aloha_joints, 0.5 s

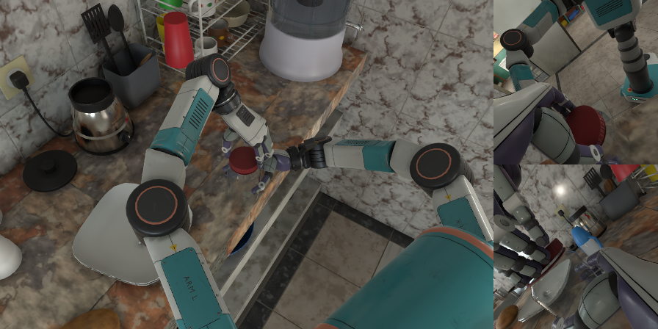R joints 101 15 -135 64 -135 -55 -43, 580 100 69, -60 78 -16, 79 61 0, 76, tips 16 3 123, 22 97 121, 5 91 123, -12 93 120, -28 90 104. L joints 105 21 -90 51 131 -102 -93, 585 93 151, 2 1 -100, 64 77 2, 63, tips 27 -8 123, 19 -87 122, 2 -83 123, -12 -77 119, -27 -80 107. Torso joints 343. Camera 3 248 886, 60 -16 -79, -22 -97 4
[1.836, 0.372, -1.569, 0.893, 2.284, -1.784, -1.622, 0.67, 0.027, -0.008, 0.123, 0.019, -0.087, 0.122, 0.002, -0.083, 0.123, -0.012, -0.077, 0.119, -0.027, -0.080, 0.107, 1.769, 0.253, -2.349, 1.117, -2.355, -0.958, -0.753, 0.82, 0.016, 0.003, 0.123, 0.022, 0.097, 0.121, 0.005, 0.091, 0.123, -0.012, 0.093, 0.120, -0.028, 0.090, 0.104, 0.343]

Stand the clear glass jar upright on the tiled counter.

[1.834, 0.402, -1.564, 0.939, 2.287, -1.737, -1.547, 0.76, 0.024, -0.002, 0.123, 0.019, -0.093, 0.122, 0.003, -0.090, 0.123, -0.012, -0.083, 0.119, -0.027, -0.086, 0.105, 1.725, 0.219, -2.326, 0.994, -2.455, -1.062, -0.662, 0.91, 0.016, -0.002, 0.123, 0.022, 0.103, 0.119, 0.004, 0.098, 0.123, -0.012, 0.100, 0.120, -0.028, 0.095, 0.102, 0.345]
